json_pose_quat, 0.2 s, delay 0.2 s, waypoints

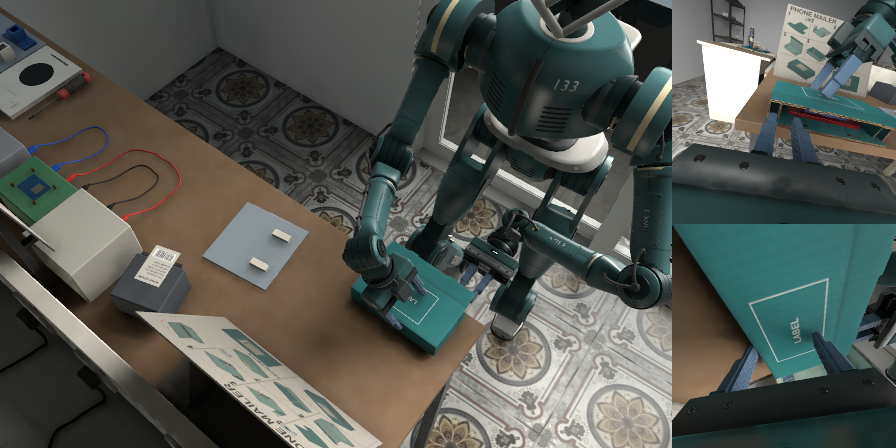R 523 16 53, -22 40 -89, -97 1 24, 77. L 406 87 25, 100 -1 -9, -1 -100 0, 21. Base. Camera 1058 285 1193, -44 -37 -82, -63 78 -2
{"right": {"position": [0.523, 0.016, 0.053], "rotation": [0.059, -0.667, 0.709, 0.224], "gripper": 0.077}, "left": {"position": [0.406, 0.087, 0.025], "rotation": [0.005, 0.740, -0.002, 0.673], "gripper": 0.021}, "base": [0.000, 0.000, 0.000]}

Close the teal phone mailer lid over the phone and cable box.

{"right": {"position": [0.523, 0.016, 0.051], "rotation": [0.059, -0.666, 0.709, 0.224]}, "left": {"position": [0.384, 0.064, 0.048], "rotation": [0.005, 0.857, -0.001, 0.516], "gripper": 0.074}}
